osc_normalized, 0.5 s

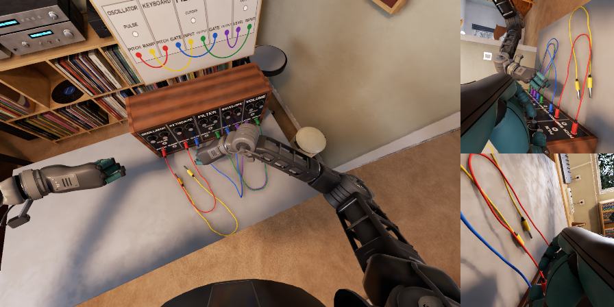R 459 76 939, 51 32 -80, -53 85 0, 13, tips 17 27 106, 17 67 108, 6 43 74, -10 40 66. L 381 329 1078, 65 -10 -75, 14 99 -1, 14, tips 17 -27 107, 17 -67 108, 6 -43 75, -10 -40 66. Base. Head -5 68. Camera 217 -5 1515, 37 -3 -93, -8 -100 0

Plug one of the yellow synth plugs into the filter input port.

[-0.319, 0.428, -0.095, 0.016, -0.023, 0.198, 0.72, 0.000, 0.000, 0.000, 0.000, 0.000, 0.000, 0.000, 0.000, 0.000, 0.000, 0.000, 0.000, 0.000, 0.000, 0.000, 0.000, 0.000, 0.000, 0.71, 0.000, 0.000, 0.000, 0.000, 0.000, 0.000, 0.000, 0.000, 0.000, 0.000, 0.000, 0.000, 0.000, 0.000, 0.000, 0.000, 0.000]
